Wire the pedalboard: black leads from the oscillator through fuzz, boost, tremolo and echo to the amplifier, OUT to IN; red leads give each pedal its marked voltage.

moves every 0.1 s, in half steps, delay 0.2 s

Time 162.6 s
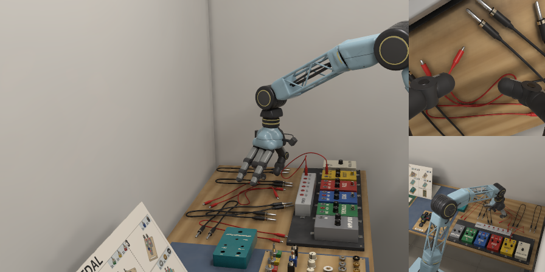C515 R550657670496600496429495430051t500461662i530625657m500535661r470624657e632542603

Rt500503497m500495500
Rt500503499m500495500
Rt500504500m500495500
Rm500495500
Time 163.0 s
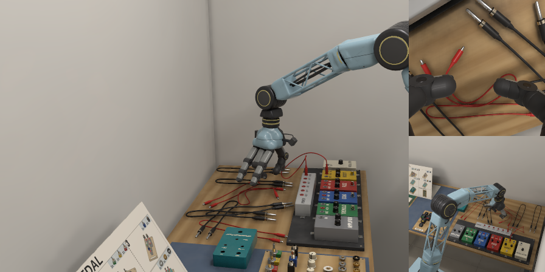C515 R550657670497600496429495430043t500464658i530625657m500530660r470624657e632542603

Rm500495500
Rt500505500m500495500
Rt500506500m500495500
Rm500495500
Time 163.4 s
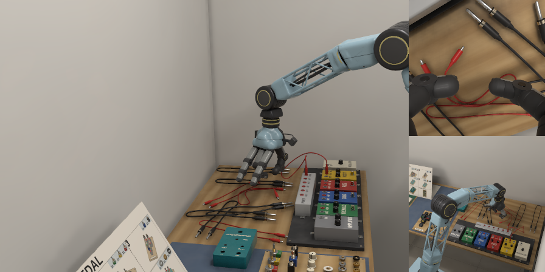C515 R550657670497600496429495430034t500467658i530625657m500524660r470624657e632542603

Rt500505500m500495500
Rt500504500m500495500
Rt500504500m500495500
Rt500505500m500495500
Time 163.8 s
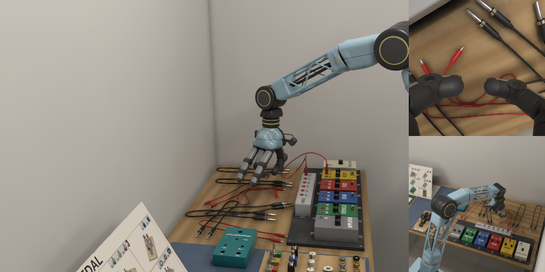C515 R550657670497600496429495430022t500473658i530625657m500518660r470624657e632542603

Rt500505500
Rt500505500
Rt500505499
Rt500505499
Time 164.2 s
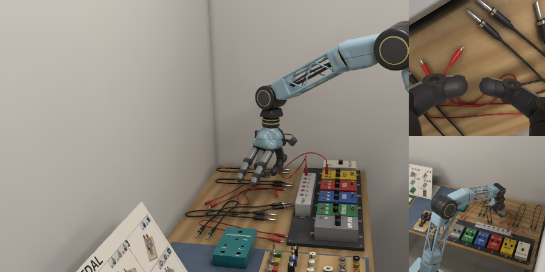C515 R550657670497600496429495430012t500477659i530625657m500513660r470624657e632542603

R501500502t500505499
R504510505501510502500t500501499m500499499
R509520511499524503500t500502499i500496504m500496498r500496503
R511528515499534503500t500502500i500501500m500501500r500501500
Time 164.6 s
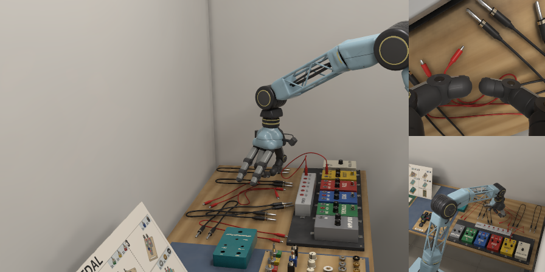C515 R550657671496600496428495431007t500483658i530625657m500512660r470624657e632542604

R515534520499538503500t500501500i500499500m500499500r500501500e486508497
R515536520499540503500t500502500i500501499m500502501r500502498
R515536520499540503500i500502498
R514534518501538502500i500503497r500501499
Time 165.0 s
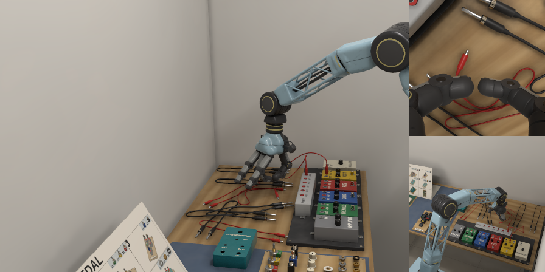C515 R552664674494600496413493452004t500484658i530622659m500511660r470625657e630543604

R512528514501534502500t500501500i500504496r500505496
R509522511501526502500r500505496
R506516510501520502500i500505496r500502498
R504508505
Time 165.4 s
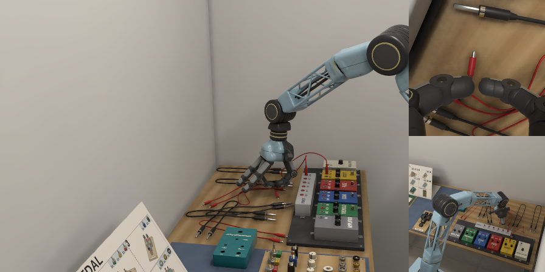C515 R555671678492600498403492477004t500485658i530621660m500512660r470624658e627545604

R503502501500502500500i500503497r500501499
hold
hold
hold
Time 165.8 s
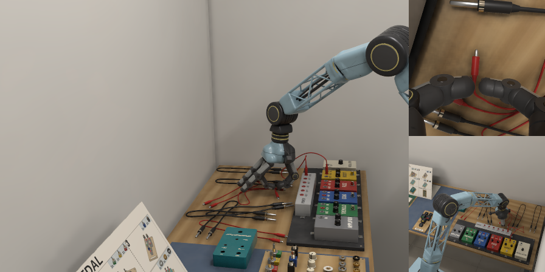C515 R556673679491600499402491484004t500485658i530625657m500512660r470623659e627545604

R499504498
R499510498
R501512497
R502512499
R500510500
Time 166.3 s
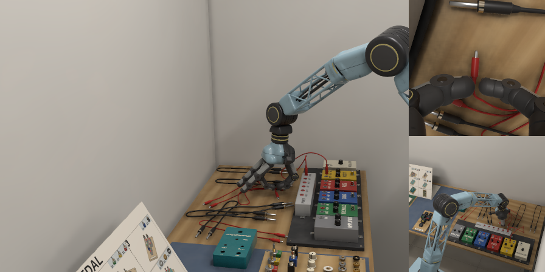C515 R556674679491600499402491484004t500485658i530625657m500512660r470624658e626546604

R500512500
R500512500
R500510500
R500510500
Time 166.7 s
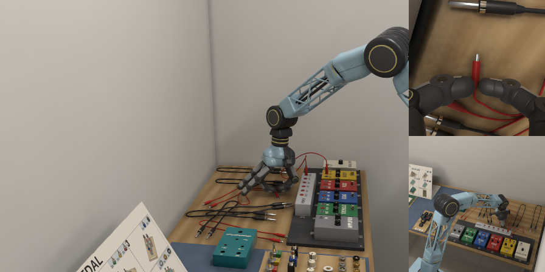C515 R556676679491600499402491484004t500485658i530625657m500512660r470624658e626546605

R500510500
R500512500
R500512500
R500498500
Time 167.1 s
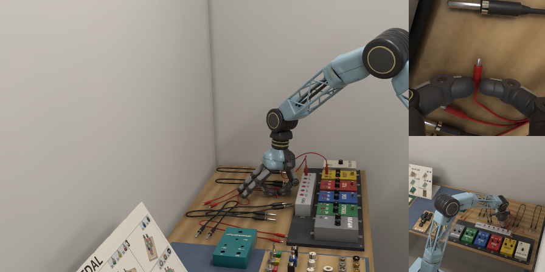C515 R556679679491600499402491484004t500485658i530625657m500512660r470624658e625547605

Rt500500501
hold
hold
hold
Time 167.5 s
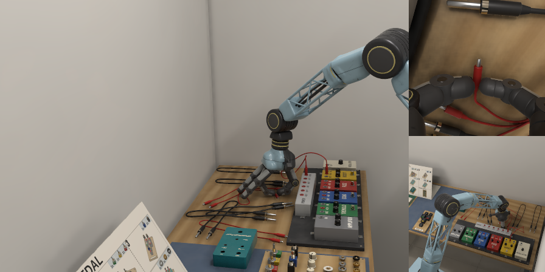C515 R556679678491600499402491484005t500485658i530625657m500513660r470624658e625547606

hold
R500498500
R500496500m500499500
R498496501
R497498503t500502500m500498500r500501499
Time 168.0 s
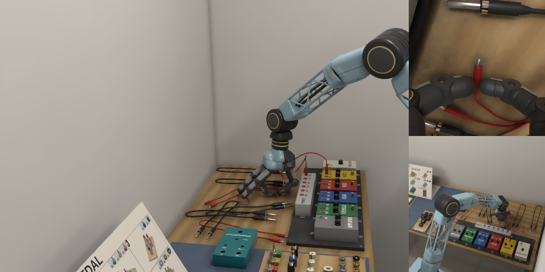C515 R556678678491600499402491484004t500485658i530625657m500513660r470624658e625547606

Rt500505500m500495500
R501500502t500502500
Rt500501499i500499501m500497498r500501499
Rt500502497i500493506m500494495r500498502
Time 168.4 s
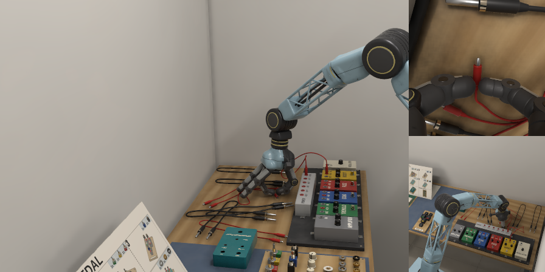C515 R555678679491600499402491484002t500486659i530625657m500512661r470623659e625547606

Rt500503497r500493506
Rt500505497i500493506m500493496r500491507
Ri500492506m500494497r500490507
Ri500492506r500492505
